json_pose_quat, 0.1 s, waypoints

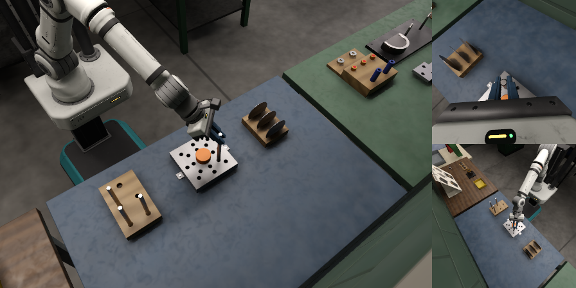R 691 225 166, 47 38 -80, 64 -77 1, 12. Base. Camera 1067 -144 960, -39 37 -84, 65 76 2
{"arm": {"position": [0.691, 0.225, 0.166], "rotation": [0.105, -0.892, -0.321, -0.300], "gripper": 0.012}, "base": [0.000, 0.000, 0.000]}

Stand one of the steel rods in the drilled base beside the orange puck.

{"arm": {"position": [0.691, 0.224, 0.155], "rotation": [0.105, -0.892, -0.320, -0.300], "gripper": 0.000}}
